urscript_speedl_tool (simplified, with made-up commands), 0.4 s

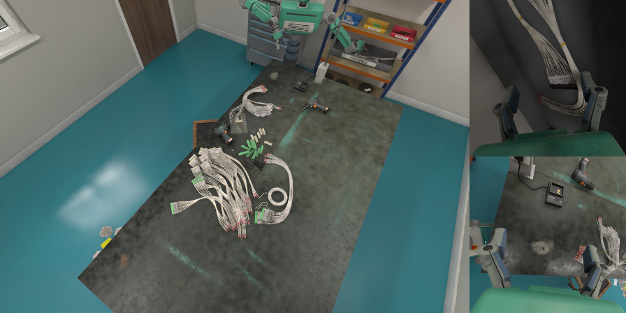R 418 1260 1971, 44 77 -46, -56 -17 -81, 116. L 1484 1702 2566, 38 81 44, -53 58 -62, 99. Base. Camera 2312, 0 84 54, 100 1 0

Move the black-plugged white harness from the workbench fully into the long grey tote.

right: speedl(in_tool([0.000, 0.000, 0.000, 0.00, 0.00, 0.00]), a=5)
right: rq_move(0)
left: speedl(in_tool([0.002, -0.079, -0.120, 0.74, 0.00, -0.01]), a=5)
left: rq_move(38)
set_base([0.000, 0.000, 0.000])
